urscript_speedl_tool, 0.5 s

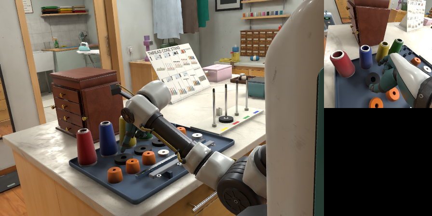R -138 355 825, -47 88 -1, 0 1 100, 45, tips 15 6 125, 15 88 126, 6 43 74, -10 40 66, -22 39 59. Base. Camera 416, -2 29 96, 100 7 0

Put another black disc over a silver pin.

speedl(in_tool([0.007, -0.008, 0.008, 0.00, 0.00, -0.01]), a=5)
rq_move(136)
set_thumb([0.000, 0.000, 0.000])
set_index([0.000, 0.000, 0.000])
set_middle([0.000, 0.000, 0.000])
set_ring([0.000, 0.000, 0.000])
set_little([0.000, 0.000, 0.000])
set_base([0.000, 0.000, 0.000])
